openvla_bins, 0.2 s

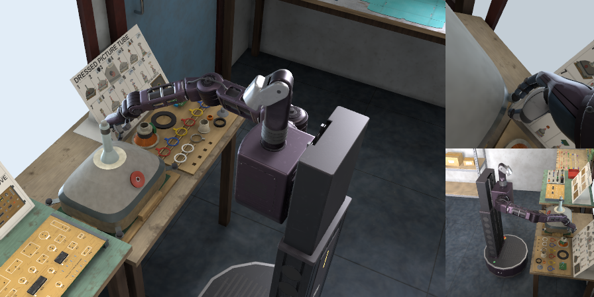R -390 -40 1862, -4 72 70, -96 -23 18, 30, tips 13 19 104, 20 61 106, 5 62 106, -8 34 55, -18 33 50. Base. Camera 2067, 3 -72 -70

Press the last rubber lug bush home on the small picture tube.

128 128 127 128 128 128 96 128 128 128 128 127 128 128 128 127 128 128 128 128 128 128 128 128 128
